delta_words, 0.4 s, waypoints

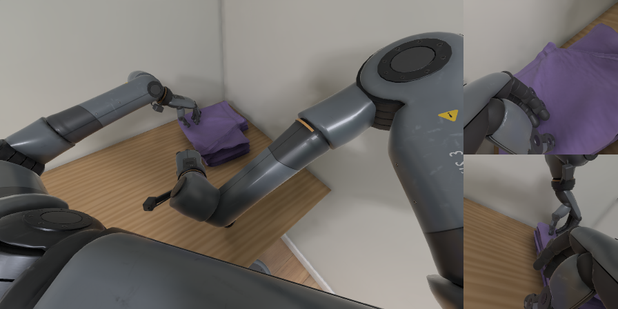R -145 426 267, -19 94 29, -20 -32 93, 34, tips 17 21 124, 26 72 125, 6 72 125, -15 73 121. L -169 433 510, 6 100 -1, -84 4 -55, 18, tips 17 -29 123, 25 -64 125, 6 -64 125, -14 -64 121. Base. Head 14 52. Camera 520, 0 79 62, 100 0 0

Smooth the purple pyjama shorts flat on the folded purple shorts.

R away 1 close 1t500500500i500500500m500500500r500500500 L left 1 down 14 away 1 tipaway 0 open 1t500500501i500499500m500499500r500500501 B500500500 E500500
